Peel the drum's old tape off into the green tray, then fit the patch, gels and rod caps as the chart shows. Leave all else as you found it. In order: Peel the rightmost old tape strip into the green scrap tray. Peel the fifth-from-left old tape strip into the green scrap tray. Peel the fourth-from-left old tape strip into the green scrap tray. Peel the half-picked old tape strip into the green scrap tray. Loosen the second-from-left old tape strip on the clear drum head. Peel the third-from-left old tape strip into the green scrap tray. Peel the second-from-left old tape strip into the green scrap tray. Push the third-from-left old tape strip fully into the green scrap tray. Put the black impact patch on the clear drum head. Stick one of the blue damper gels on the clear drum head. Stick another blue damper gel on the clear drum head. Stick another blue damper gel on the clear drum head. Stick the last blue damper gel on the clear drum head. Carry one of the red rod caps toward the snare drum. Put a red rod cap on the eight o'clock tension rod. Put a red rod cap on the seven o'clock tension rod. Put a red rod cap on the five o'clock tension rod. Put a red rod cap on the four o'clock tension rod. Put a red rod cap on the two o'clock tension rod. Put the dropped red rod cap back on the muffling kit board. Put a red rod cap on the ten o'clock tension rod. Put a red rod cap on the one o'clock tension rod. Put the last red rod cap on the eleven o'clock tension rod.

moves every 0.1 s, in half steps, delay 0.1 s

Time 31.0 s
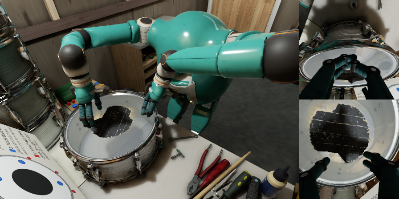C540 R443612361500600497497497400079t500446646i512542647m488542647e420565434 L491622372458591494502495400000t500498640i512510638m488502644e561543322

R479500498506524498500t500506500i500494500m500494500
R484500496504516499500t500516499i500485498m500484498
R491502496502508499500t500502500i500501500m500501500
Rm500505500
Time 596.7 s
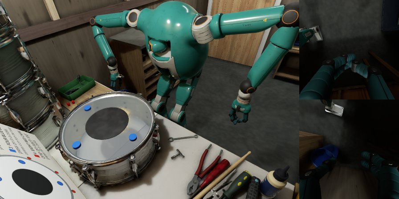C540 R423699529500600500460500408060t500461645i512538646m488538646e400582571 L608684412500600500565500424000t500499639i512507641m488500645e626553415

hold
hold
R500502500 L500502500
R502510501e501514504 L501510502e498508499
R503524503502500499500e502528508 L501520502502500499500e495520497
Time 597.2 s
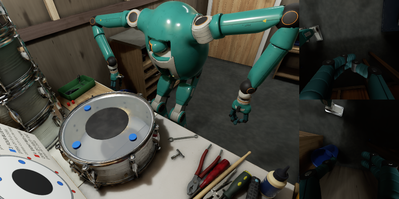C540 R423699529500600500460500408060t500461645i512538646m488538646e400582571 L608684412500600500566500425000t500499639i512507641m488500645e626553414

R503532503e501540510 L501530504e498530499
R501540502e501546510 L502540501e497538497
R501548502e500552508 L502550501499500498500e491546488
R499548498e500552506 L499550498e491548488
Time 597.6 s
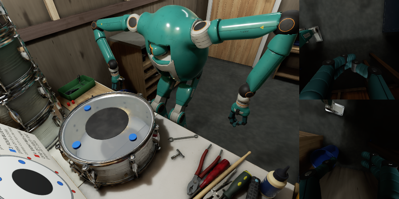C540 R424706530501600501460501408060t500461645i512538646m488538646e401591573 L609691413500600501566501425000t500499639i512507641m488500645e624559413

R499542498e499546504 L498542501500500500500e498542499
R498538501e499542504 L500538500e499538502
R498542501e499544504 L500542500e495540495
R500544500e499546502 L500544500e495542495
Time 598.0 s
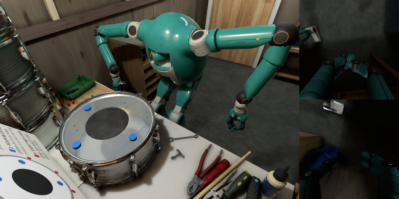C540 R424717530501600501460501408060t500461645i512538646m488538646e400604574 L609702413501600501566500425000t500499639i512507641m488500645e623572411

R499544498e501548502 L498546499e493544491
R499542498e501544502 L499542498e496540495
R499540498e501542502 L499540498e495538495
R498540501e501542502 L499540498e494540493
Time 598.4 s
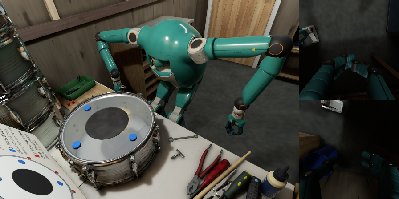C540 R424726530501600501460501409060t500461645i512538646m488538646e400612575 L608711412501600501566500425000t500499639i512507641m488500645e622579410

R500542500500498500500e501542502 L498542501e493540489
R499540498e501542502 L498540501498500501500e493538491
R500540500e501542502 L500542500e491540490
R498540501e499542502 L499542498e494540493
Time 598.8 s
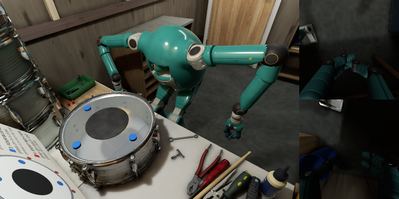C540 R424736529501600501460501408060t500461645i512538646m488538646e400623575 L608721412501600501566500425000t500499639i512507641m488500645e619590407

R498544499e499546502 L499544498e495542495
R499544498e501548502 L499542498e497542497
R499540498e499542502 L499538498e499538504
R500530500e499532502 L500530500e499530504
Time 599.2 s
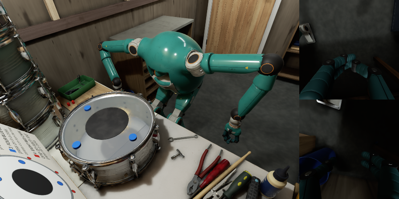C540 R424744529501600501460501408060t500461645i512538646m488538646e400631576 L608729412501600501566500425000t500499639i512507641m488500645e619597407

R499518498e501522504 L502520501502500499500e498518501
R499508498499500502500e504512507 Le498506501
L500502500500500500500
hold
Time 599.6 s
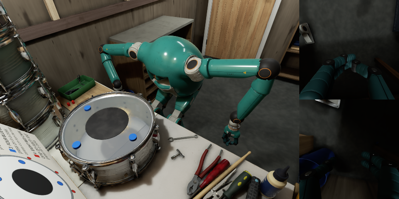C540 R423748529500600500460500408060t500461645i512538646m488538646e400636576 L608734412501600502566500425000t500499639i512507641m488500645e619601407

hold
hold
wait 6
R500502500 L502502499
R501510502e501512504 L502510499e496510495
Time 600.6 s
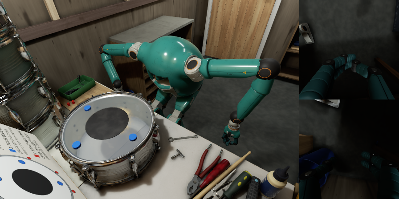C540 R423748529500600500460500408060t500461645i512538646m488538646e400636577 L608734412501600501566500425000t500499639i512507641m488500645e619601408

R501524502501500498500e502526506 L500522500e495522495
R502534499e501538504 L500532500502500499500e495532497
R500544500e501546502 L500542500e495542495
R501552502e501554502 L503554503503500497500e489552482
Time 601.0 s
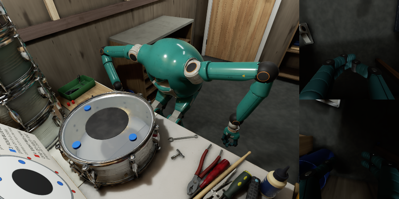C540 R424754529501600501460501408060t500461645i512538646m488538646e401644577 L608739412501600502566501425000t500499639i512507641m488500645e617608406

R500552500e498552499 L504556505503500497500e486554479
R499546498e495546497 L504552505503500497500e487550483
R500546500e495546497 L506552507503500497500e485552481
R500544500e495544495 L506550507503500497500e487550483
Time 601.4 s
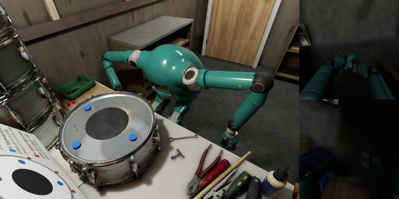C540 R424764529501600501460501408060t500461645i512538646m488538646e400653577 L609750413504600505566501425000t500499639i512507641m488500645e615617403

R500546500e494544493 L504552505503500497500e485552481
R500544500e492544494 L504550505503500497500e487552483
R499544498e495544495 L504550505503500495500e487552483
R499542498e492542494 L503546503503500497500e488548487
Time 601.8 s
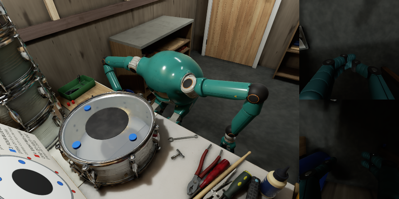C540 R424775529501600501460501408060t500461645i512538646m488538646e399663576 L610761414506599509566502425000t500499639i512507641m488500645e612629400

R500542500e492540494 L501544502503500497500e491546488
R499540498e495540495 L502542501e491544488
R499542498e498542499 L501542502501500498500e491542488
R499542498e498542499 L500540500e492540492
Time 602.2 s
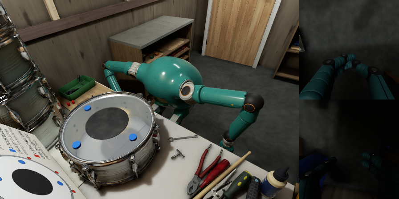C540 R424784529501600501460501408060t500461645i512538646m488538646e397672575 L611771415509599511566502425000t500499639i512507641m488500645e610639397

R500538500e498538501 L500534500502500499500e495534495
R498532501e501532502 L499526498e495526497
R501522502e504524505 L499516498e496516499
R500512500e505518505
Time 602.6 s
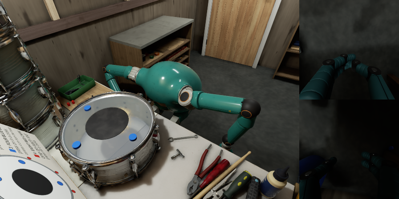C540 R423793529501600501460501408060t500461645i512538646m488538646e397681575 L611779415510599512566503425000t500499639i512507641m488500645e608648396

L500502500
hold
hold
hold
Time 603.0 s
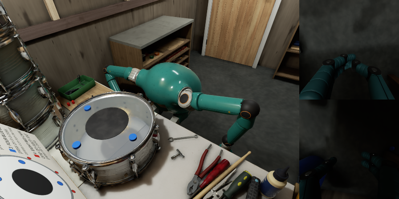C540 R423793529501600501460501408060t500461645i512538646m488538646e398682576 L610779415510599512566503425000t500499639i512507641m488500645e608648396

B501501500
B507507500
B516515500
R500500500501500502500 B523522500
R500500500 B525525500
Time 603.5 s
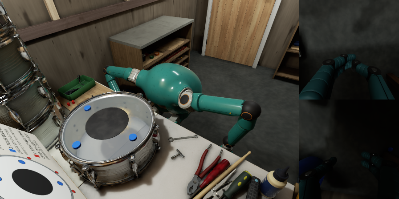C540 R424793525501600500460501408060t500461645i512538646m488538646e398682571 L611779410510599512566502425000t500499639i512507641m488500645e608648392

B522523500
B515516500
B507506500
hold
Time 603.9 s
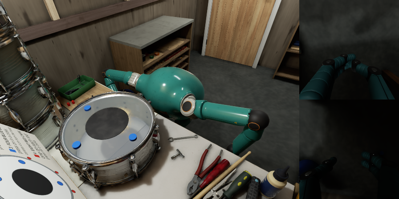C540 R425793511500600501460501408060t500461645i512538646m488538646e399682558 L612779397510599512566503425000t500499639i512507641m488500645e609648378

hold
hold
hold
hold
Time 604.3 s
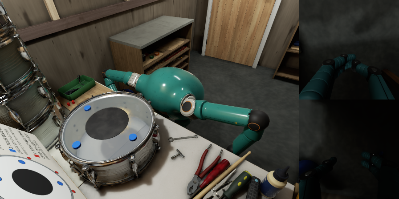C540 R424793511500600500460500408060t500461645i512538646m488538646e399682558 L612779397510599512566503425000t500499639i512507641m488500645e609648378

R497510488501502504500t500508500i500492500m500492500
R493522475504506507500t500512500i500488500m500488500
R488536458505512511500t500512500i500488500m500488500
R486546442506514515500t500508500
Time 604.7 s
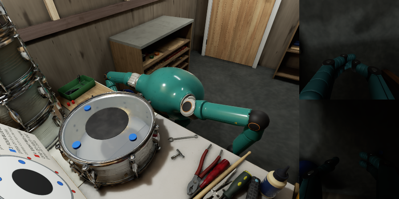C540 R423797508496600503457501410044t500469645i512530647m488530647e401688559 L611779397510599512566503425000t500499639i512507641m488500645e609648378

R483554432509516516500t500508498i500494499m500494499
R478558427509518518500t500503500i500497500m500497500
R472558427509518518500t500506499i500495499m500495499
R466556429511516516500t500516494i500487496m500487496
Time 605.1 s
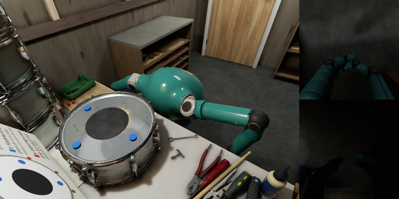C540 R418809492485598510446500416029t500477645i512523646m488523646e408714553 L611779397510599512566503425000t500499639i512507641m488500645e609648378

R457552433509514512500t500503500i500497500m500498500
R448548438507512511500t500510497i500491498m500492498
R440546442505512509500t500491504i500505503m500505503e501536427
R437544443505510509500i500505502
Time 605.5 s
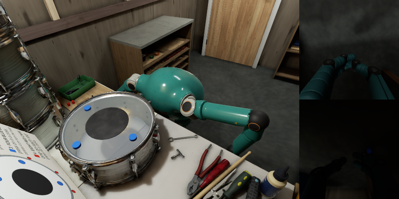C540 R408820478477596519437500422011t500487642i512515645m488515644e412731537 L612779397510599512566503425000t500499639i512507641m488500645e609648378

R438540447506510507500
R446536453506508507500
R457528464504506505500t500499500m500501500
R471520477501504504500
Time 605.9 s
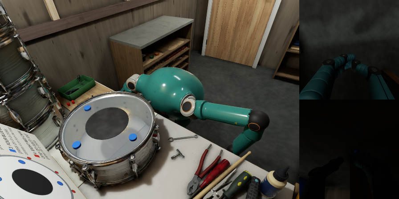C540 R395829467474593525432501426026t500478646i512521647m488520647e412737520 L612779397510599512566503425000t500499639i512507641m488500645e609648378

R487510489
hold
R500500500
hold
R498502501t500503500i500497500m500497500
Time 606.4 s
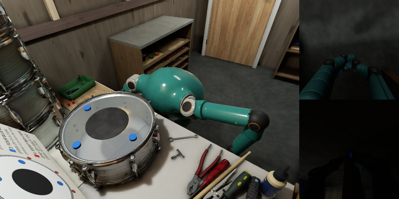C540 R392831465473593525431500427026t500478645i512521647m488521647e413738515 L611779397510599512566503425000t500499639i512507641m488500645e609648378

R491510505t500506498i500495498m500495498
R484520509500498500500t500502500i500498500m500498500
R478526510500494500500t500506498i500495498m500495498
R478528510500494500500t500498501i500501501m500501501
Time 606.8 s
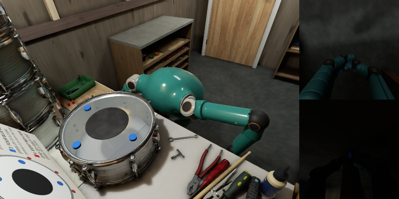C540 R389834466473593525432500426019t500482645i512518646m488517646e413738514 L611779397510599512566503425000t500499639i512507641m488500645e609648378

R484524509t500499501
R491518505i500502501m500502501
R493514504
R495516505
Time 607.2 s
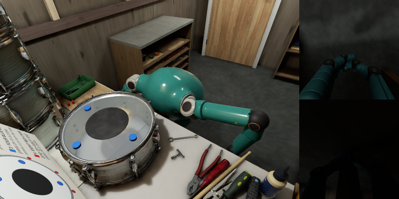C540 R386838467472593525434500425020t500481645i512518647m488518647e414739513 L611779397510599512566503425000t500499639i512507641m488500645e609648378

R495516505
R495516504
R495514504
R497514503
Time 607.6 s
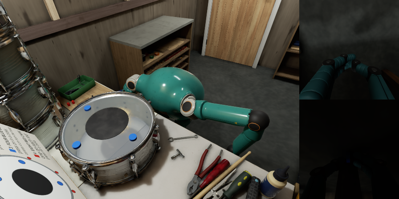C540 R385842468472593525434500425020t500481646i512518647m488518647e415740511 L612779397510599512566503425000t500499639i512507641m488500645e609648378

R499510502
hold
R500500500
hold
Rt500504500i500496500m500496500
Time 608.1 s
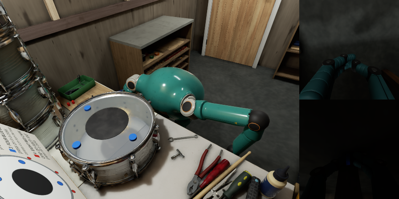C540 R385844469472593525434500425020t500481646i512518647m488518647e415740510 L612779397510599512566503425000t500499639i512507641m488500645e609648378

R501500504t500505500i500495500m500495500
Rt500505500i500495500m500495500
R502500501t500505500i500495500m500495500
Rt500505500i500495500m500495500
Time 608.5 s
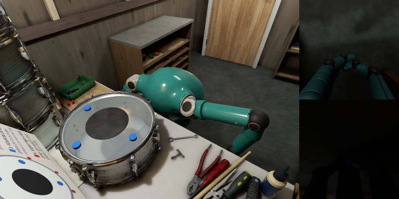C540 R385844469472593525434500425010t500486646i512513647m488513647e415740511 L611779397510599512566503425000t500499639i512507641m488500645e609648378

R501500502t500505500i500495500m500495500
Rt500502499i500499499m500499499
Rt500505497i500497498m500496498
Rt500508496i500494497m500494497
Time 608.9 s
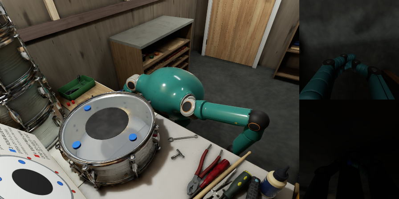C540 R385843469472593525434500425007t500488646i512512647m488511647e415740511 L612779397510599512566503425000t500499639i512507641m488500645e609648378

Rt500509496i500493497m500493497
hold
hold
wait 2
R507488494
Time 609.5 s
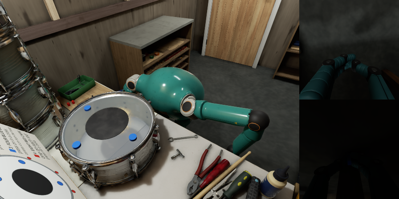C540 R385844469472593525434500425005t500489645i512511646m488511646e415740511 L611779397510599512566503425000t500499639i512507641m488500645e609648378

R511474489
R513468488
R515466488e486490510
R520466488
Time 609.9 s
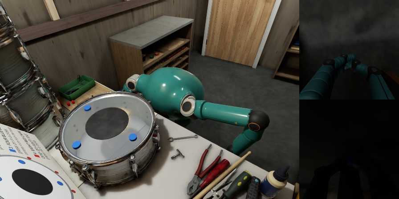C540 R388838467472593525434500425005t500489645i512511646m488511646e414740513 L612779397510599512566503425000t500499639i512507641m488500645e609648378

R521464492500498500500
R531464508499496496500
R542464524496494495500
R552460540494490493500
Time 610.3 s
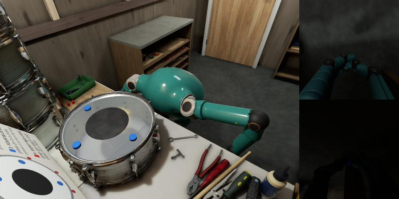C540 R395829468473594522436500423005t500489645i512511646m488511646e412736521 L611779397510599512566503425000t500499639i512507641m488500645e609648378

R561454550493488489500
R567452556492486488500
R566454561493486489500e490454575
R560454567493486489500
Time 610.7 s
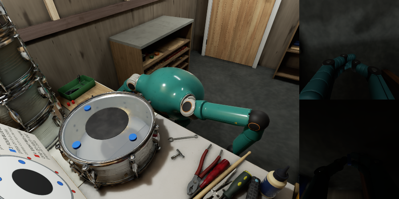C540 R408820479478596515443500418005t500489645i512511646m488511646e411731535 L611779397510599512566503425000t500499639i512507641m488500645e609648378

R549452572492486488500
R534452580492486486500
R523454585494484485500
R514454588494482485500
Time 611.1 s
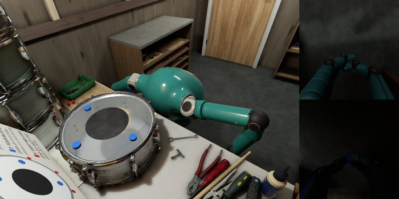C540 R418809495486599507452499412005t500489645i512511646m488511646e408716551 L611779397510599512566503425000t500499639i512507641m488500645e609648378

R508456589494482485500
R505458586494484487500e464370514
R503462578494486487500
R504470559497488488500
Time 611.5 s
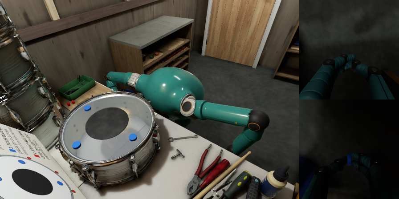C540 R420800515495600501464500407005t500489645i512511646m488511646e401689560 L612779397510599512566503425000t500499639i512507641m488500645e609648378

R503480541498492492500
R501490520
hold
hold
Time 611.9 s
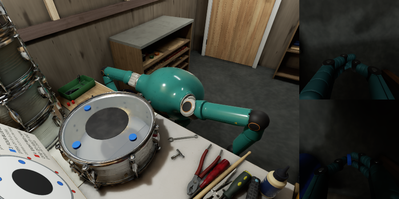C540 R421796522500600500468500405005t500489645i512511646m488511646e398675557 L612779397510599512566503425000t500499639i512507641m488500645e609648378

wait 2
R500498500 L500496500
R500492500e502492501 L500492500e504490505
R500484500e504486505 L500484500e507484509
R500478500e504478505 L500478500e507476511
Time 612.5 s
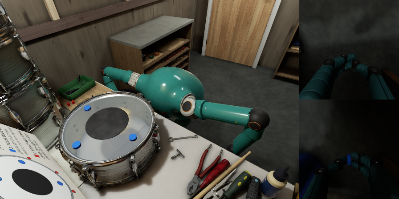C540 R421795522500600500468500405005t500489645i512511646m488511646e398674557 L611778397510599512566503425000t500499639i512507641m488500645e610647379

R500472500e504472505 L501470502e508470512
R500464500e506466507 L500464500e508464512
R498456501e506458507 L500458500e508456514
R500450500e502450501 L500452500e509452516
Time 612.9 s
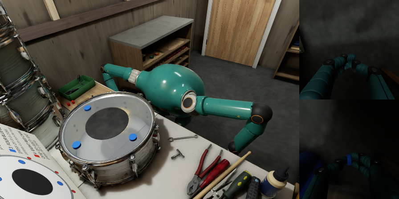C540 R420786522500600500468500405005t500489645i512511646m488511646e399666559 L612769397509599512566503425000t500499639i512507641m488500645e612638382

R499452498e503452503 L500452500e508450514
R500456500e507458509 L500456500e508456512
R500462500e509466510 L498462499e508462508
R500464500e510468514 L500464500e510464506
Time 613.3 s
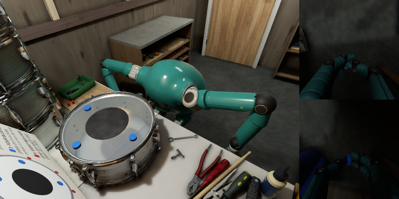C540 R420777522500600500468500405005t500489645i512511646m488511646e400658559 L611761396509599511566502425000t500499639i512507641m488500645e613630385

R498458501e512464515 L500458500e510460506
R498456501e513462517 L500456500e508458506
R499460498e512466515 L500460500e507462504
R500460500498500501500e512466513 L499462498e507462504
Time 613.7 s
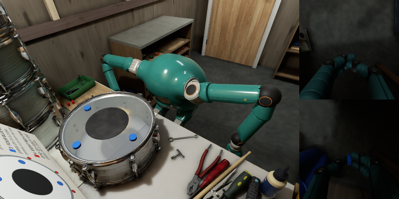C540 R420768522500600500468500405005t500489645i512511646m488511646e402650562 L611751397509599511566502425000t500499639i512507641m488500645e615621386

R500462500e510466514 L499462498e507462504
R500464500e509470512 L498462501e507464504
R499462498e509470512 L498462501e507464502
R500458500e509466512 L500460500e507460502
